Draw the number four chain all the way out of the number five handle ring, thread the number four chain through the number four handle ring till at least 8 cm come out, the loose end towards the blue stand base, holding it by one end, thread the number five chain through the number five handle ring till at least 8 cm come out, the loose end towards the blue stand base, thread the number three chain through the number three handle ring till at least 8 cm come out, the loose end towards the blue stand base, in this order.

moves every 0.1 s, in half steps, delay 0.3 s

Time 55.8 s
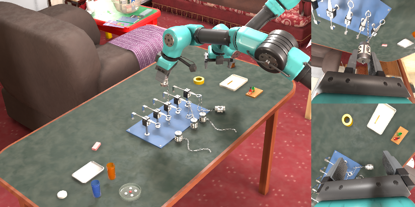C533 R563740694500591542600501498094 L500722638470594516454500411029

L500506500
L499516498
L501532492500494500500
L503546482500486500500
L505564465500472500500
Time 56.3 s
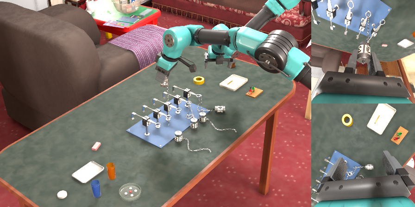C533 R563740694500591542600501498094 L500723638470594516454500411029

L507576448500458500500
L510588430500444500500
L513596417500436500500
L514598419500438500500
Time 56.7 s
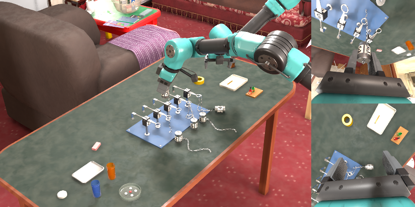C533 R563740694500591542600501498094 L500735632468594511469500405029

L513596430500444500500
L511594447500456500500
L507586464500470500500
L505572481500484500500
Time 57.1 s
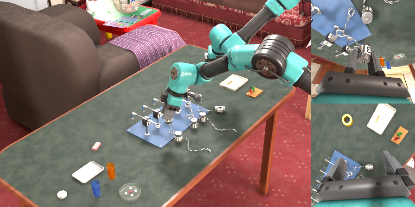C533 R563740694500591542600501498094 L503757615466594495514500401029

L502558493
L502542499
L500526500
L500514500
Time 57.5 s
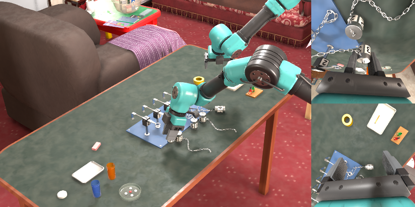C533 R563740694500591542600501498094 L504775608468594489533500406029

L500506500500500500517
hold
L500500500
hold
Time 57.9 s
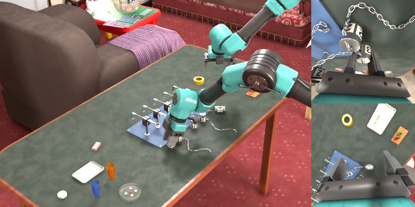C533 R563740694500591542600501498094 L504780608468594489533500406029

hold
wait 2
L500492500
L500480500
L500462500
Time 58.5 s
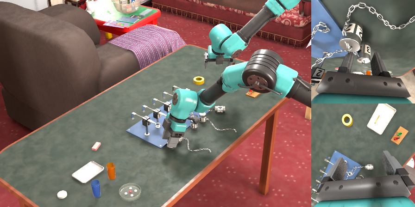C533 R563740694500591542600501498094 L504780608468594489533500406046

L500444500
L502422499
L503406495500500500540
L506398482500500500540
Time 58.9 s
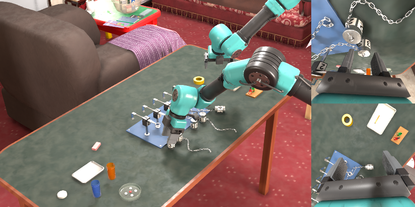C533 R563740694500591542600501498094 L504774608468594489533500406046

L512402470499500498540
L520418452499500498533
L528436436
L530458426
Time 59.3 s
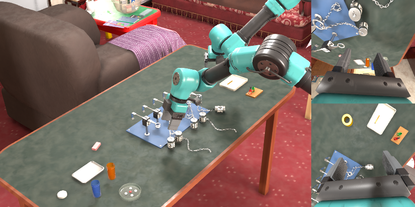C533 R563740694500591542600501498094 L505754605467594489533500406065

L533474424
L530488432
L523498443
L515502465
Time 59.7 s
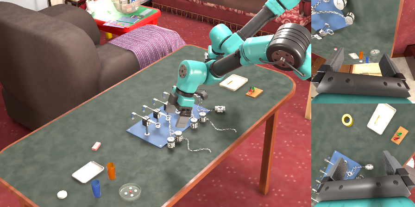C533 R563740694500591542600501498094 L511741591468594489533500406094

L508500478
L504500489
hold
hold
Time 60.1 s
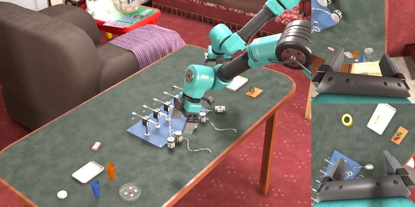C533 R563740694500591542600501498094 L516740580468594489533500406094

hold
hold
hold
hold
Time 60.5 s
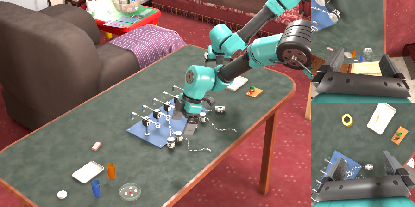C533 R563740694500591542600501498094 L516740579468594489533500406094

hold
hold
hold
hold
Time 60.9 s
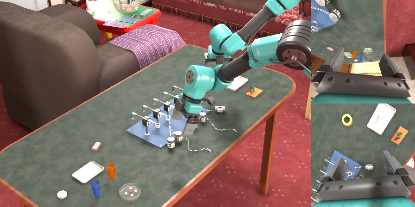C533 R563740694500591542600501498094 L516740579468594488533500406094

done
